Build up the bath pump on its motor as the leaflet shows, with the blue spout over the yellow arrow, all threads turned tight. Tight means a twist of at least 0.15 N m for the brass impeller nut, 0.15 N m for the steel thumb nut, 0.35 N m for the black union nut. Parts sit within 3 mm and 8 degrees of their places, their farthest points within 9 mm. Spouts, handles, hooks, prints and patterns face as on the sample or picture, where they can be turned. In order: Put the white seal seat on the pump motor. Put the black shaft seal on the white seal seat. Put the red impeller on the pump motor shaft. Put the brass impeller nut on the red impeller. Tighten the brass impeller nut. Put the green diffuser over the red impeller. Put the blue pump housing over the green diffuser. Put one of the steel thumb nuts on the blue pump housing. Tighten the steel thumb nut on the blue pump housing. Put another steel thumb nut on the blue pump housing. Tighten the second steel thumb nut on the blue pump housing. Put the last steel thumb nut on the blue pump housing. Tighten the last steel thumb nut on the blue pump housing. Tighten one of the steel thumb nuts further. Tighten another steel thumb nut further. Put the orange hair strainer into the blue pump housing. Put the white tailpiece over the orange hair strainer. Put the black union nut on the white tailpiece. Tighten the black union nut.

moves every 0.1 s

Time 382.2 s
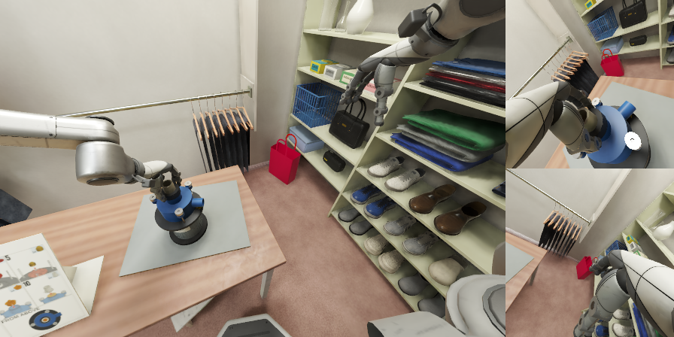C543 R567542350500600500486500599104t509490633i525612635m507613635r489613631e640534296 L433609342500600500482500402054t513484634i526414636m507414636r489454560e368509275

L500499497500488500500t500501500i500499500m500499500
L500499498500471500500t500501500
L500499499500454500500t499503500i500498500m500498500
L500499500500444500500t499506500i499495499m500495499r500501503e534503545
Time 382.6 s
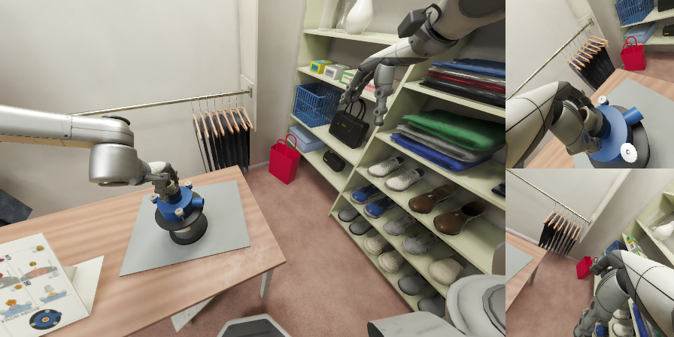C543 R567542351500600500486500599104t509490633i525612635m507613635r489613631e640534296 L433608342500600500519499402057t513485634i527412636m507411636r489454560e372511283

L501499499500442500500t499505500i499494499r500501505
L501499499500442501500i499497500m500498499r500501507
L500500499500442501500r500501506e539510540
L500500499500442501500i500501500r500501505
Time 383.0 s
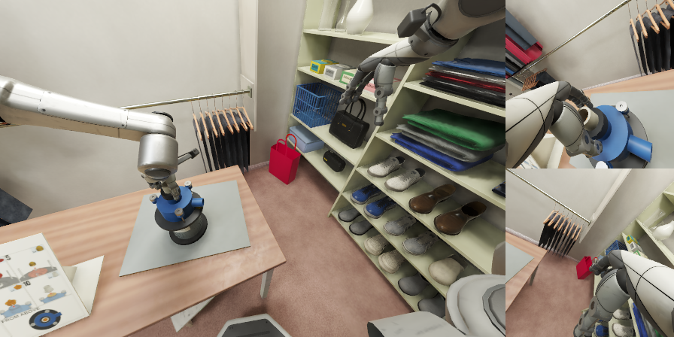C543 R567542350500600500486500599104t509490633i525612635m507613635r489613631e640534296 L433608342501600500585499448066t512490634i526407636m507408635r489455567e386513299

L500500499500443501500i500501500r500502504
L499500499499443500500r500501503
L499500499499442500500
L498500499499442500500e509519512
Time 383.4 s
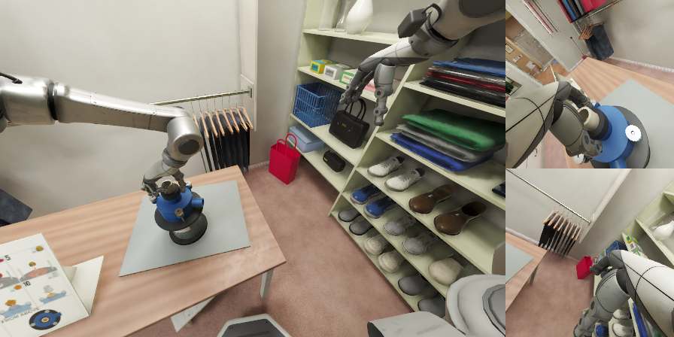C543 R567542350500600500486500599104t509490633i525612635m507613635r489613631e640534296 L433608342500600500596500527066t512490634i526408636m507408635r489457571e394520308

L498500499500443500500
L499500499500443500500
L499500499500442499500
L498500499500443499500
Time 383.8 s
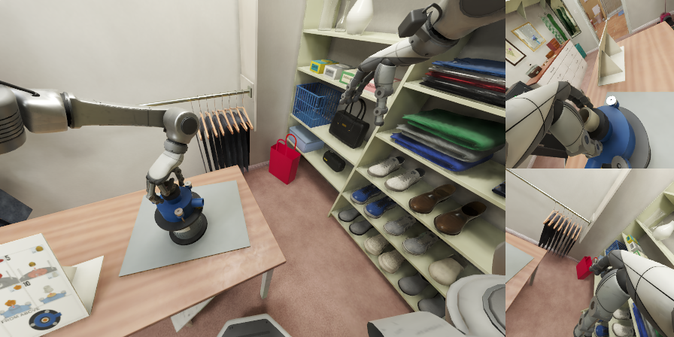C543 R567542350500600500486500599104t509490633i525612635m507613635r489613631e640534296 L433608342499600500546500589066t512490634i526408636m507408635r489456571e392528309

L497500499500443499500
L498500498501443499500e474510483
L498500498501442499500
L499499498501443499500
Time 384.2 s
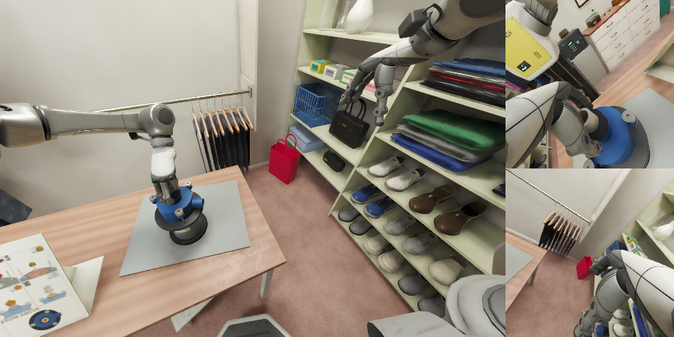C543 R567542350500600500486500599104t509490633i525612635m507613635r489613631e640534296 L432609341499600500467500594066t512490634i526408636m507408635r489456571e382532302

L499499498501443499500
L498499498501442499500
L498499499501446498500e469495462
L499499499501465498500
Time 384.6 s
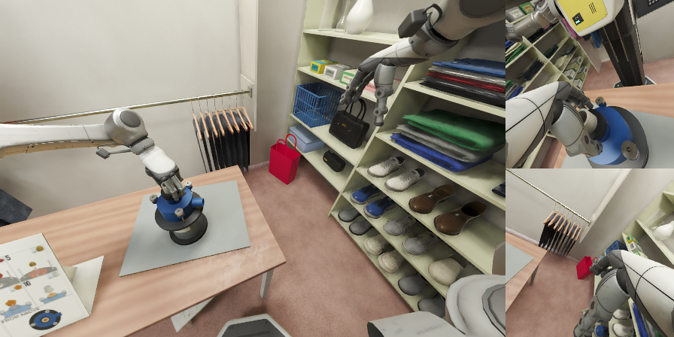C543 R567542350500600500486500599104t509490633i525612635m507613635r489613631e641534296 L432609341499600499409499542066t512490634i526408636m507408635r489456571e368532288

hold
hold
hold
L500499499
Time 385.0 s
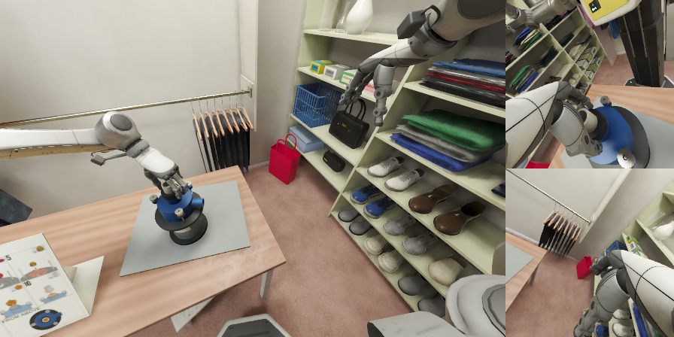C543 R567542351500600500486500599104t509490633i525612635m507613635r489613631e640534296 L432609342500600500405500530066t512490634i526408636m507408635r489456571e366531285

hold
Lt501496500i500503500m500503500
L499500499500502500500t501495500i500505500m500505500
L500500500500509500500
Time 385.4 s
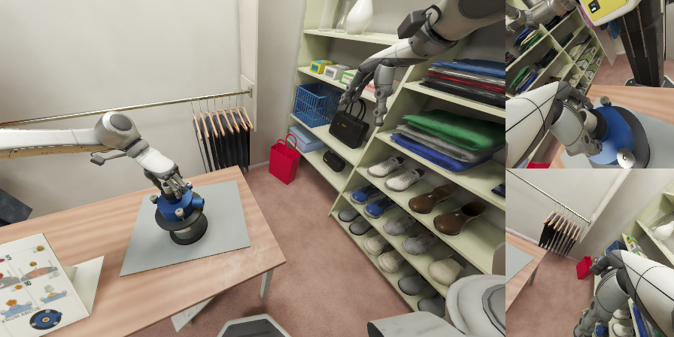C543 R567542350500600500486500599104t509490633i525612635m507613635r489613631e640534296 L432609342500600500405500531061t512487634i526411636m507410635r489456571e366532285

L500500500500517500500t501496500i500505500m500505500
L501500499500529500500t501496500i500505500m500505500
L500500499500542501500t500501500i500500499m500501500
L501499499500551501500t501484498i499507499m500507499r500500499
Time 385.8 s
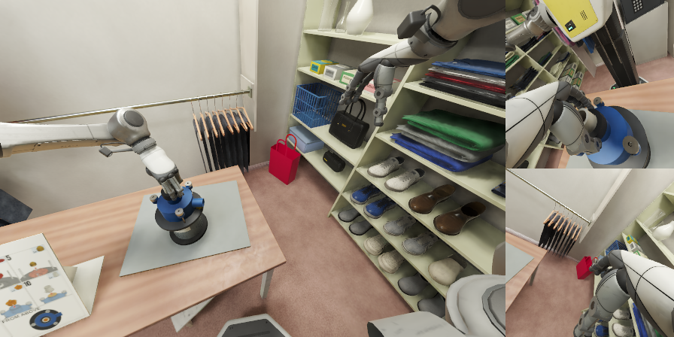C543 R567542350500600500486500599104t509490633i525612635m507613635r489613631e640534296 L432609342501600500424500565054t513485634i526415635m507414635r489456571e372533293

L501499500500555501500t503466492i499515497m500514496r500500497
L501499500500555501500t505453485i498522496m500521494e536495531
L502499499500555501500t504458487i498519496m500519494r500500497
L502499498500555501500t503461489r500500497
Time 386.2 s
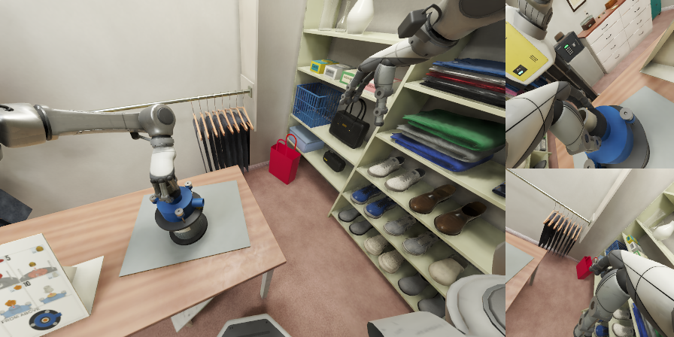C543 R567542350500600500486500599104t509490633i525612635m507613635r489613631e640534296 L432609342501600500492500600050t513482634i526417635m507415635r489456568e385532304

L502499498500555501500t502468492i498516497m499516496r500500497
L502499497500555501500t501477496i499511499m499512498r500500497
L502499497500555501500t501483497i499508499m499508498r500499497e519483508
L502499497500555501500t501487498i499506500m500506499r500499497
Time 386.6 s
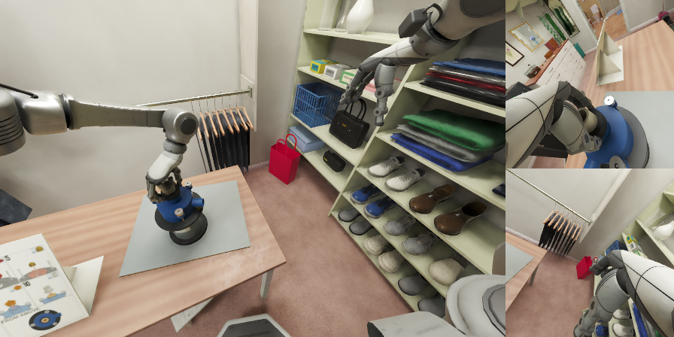C543 R567542350500600500486500599104t509490633i525612635m507613635r489613631e640534295 L432609342501600500564499577051t513483634i526417635m507415635r489456564e393526309

L502499497500556501500t500490499i499504500m500505499r500499497
L502499496500555500500t500493500i499503500m500504500r500499498
L501499496500555500500t500491499i499505499m499505499r500499499
L501499496500555500500t501486498i499508499m499508498e490481487
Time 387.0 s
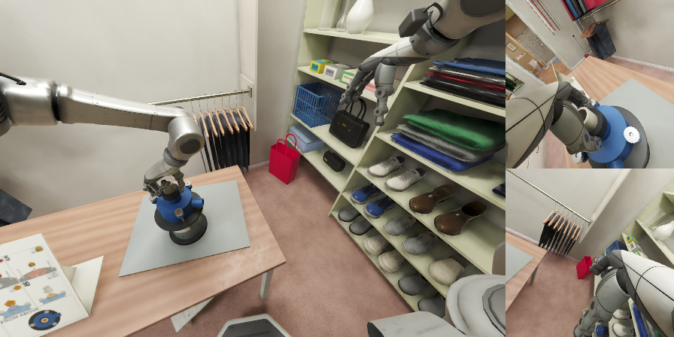C543 R567542350500600500486500599104t509490633i525612635m507613635r489613631e640534295 L433609342500600500600500510053t513483634i526415636m507414635r489455561e393519307

L500499496500555500500t501481497i498511499m499511498r500499499
L500499496500556500500t501479496i498512498m500512497
L499499496500555500500t501478496
L499499496500555499500t501480496e466491465
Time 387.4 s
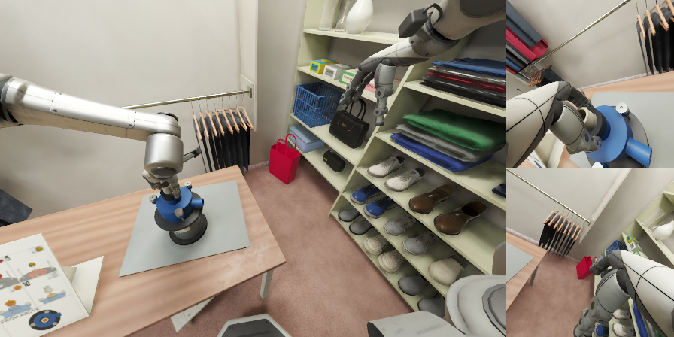C543 R567542350500600500486500599104t509490633i525612635m507613635r489613631e640534296 L433609342500600500577500437051t513482634i526416635m507414635r489454560e384513298

L499499496500555499500t501481497i499511499m500511498e464493460
L499498496501555499500t501481497e463496456
L499498496501555499500t501482497e466499455
L498498496501544499500t501482497i499510499e476500465
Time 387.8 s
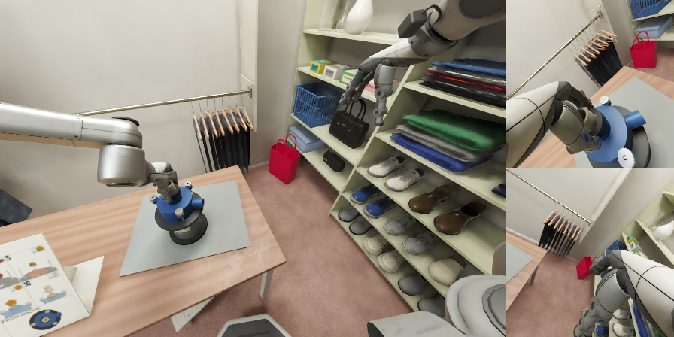C543 R567542350500600500486500599104t509490633i525612635m507613635r489613631e640534296 L433609342499600500511500401051t513482634i526416636m507414635r489454560e371511282

L498498497501523499500t501484498m500510498
L499498498t501486498i498509499m499509498
Lt500488498i498508499m499508498
Lt500488498
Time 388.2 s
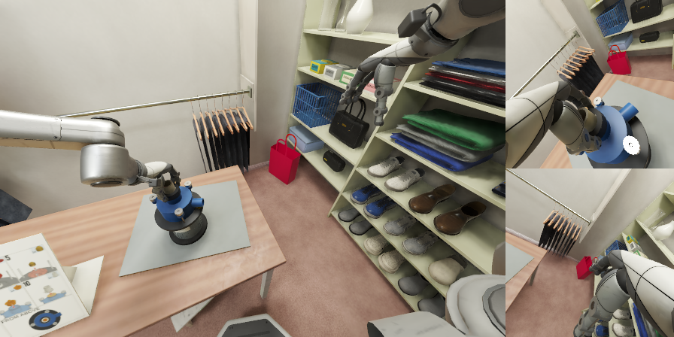C543 R567542350500600500486500599104t509490633i525612635m507613635r489613631e640534296 L433609342500600501490501400052t513483634i526415636m507414636r489454560e368511277

Lt500494499i500504499m500504499
L499499498500498500500t500499500i501500500m501500500
L499499498500495500500t500501500
L499499498500492499500i500499500m500499500
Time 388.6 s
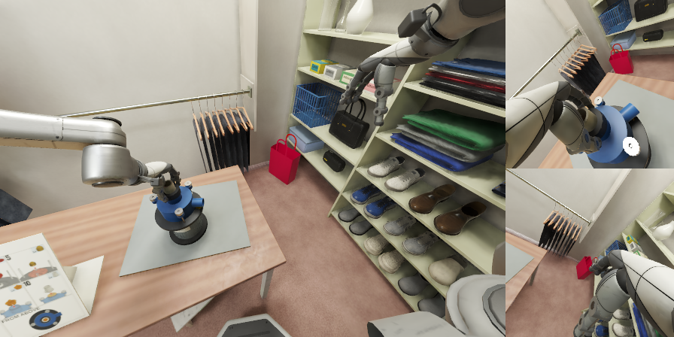C543 R567542350500600500486500599104t509490633i525612635m507613635r489613631e640534296 L433609342500600501495501400055t513484634i527414636m508412636r489454560e368511278

L499499498500481499500t500501500
L500500498499464500500t500501500i499499500m499499500
L501500499499452500500t499505500i499495500m500496500r500500501e531501541
L501500500500448501500t499506500i498494500m500494500r500502505
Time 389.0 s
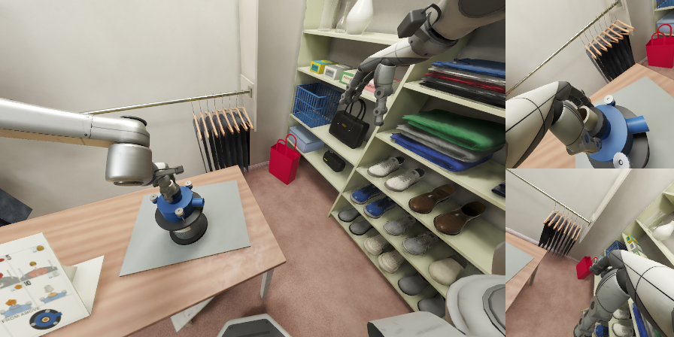C543 R567542351500600500486500599104t509490633i525612635m507613635r489613631e640534296 L433609342501600500546499411060t512487634i526410636m507410636r489454561e375512287

L501499500500447501500m500496500r500501506
L500499499500446501500i500499500m500499500r500501506
L500499498500446501500i500501500m500502500r500501506e532511533
L500500498500446501500
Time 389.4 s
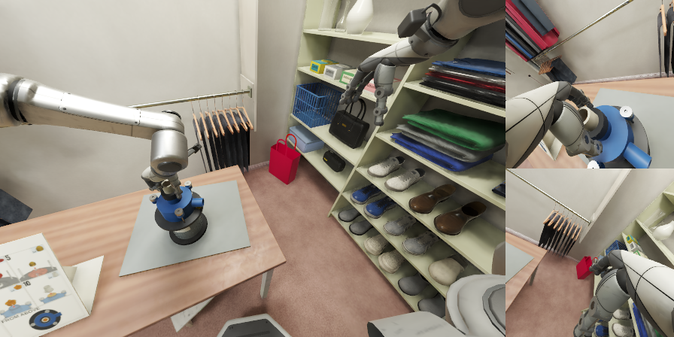C543 R567542350500600500486500599104t509490633i525612635m507613635r489613631e640534296 L433609342500600501594500467066t512490634i526408636m507408636r489456569e388515301

L499500499499447500500r500501503
L499500500499447500500e515518517
L499500499500447500500r500500501
L499500499500447500500e511510510
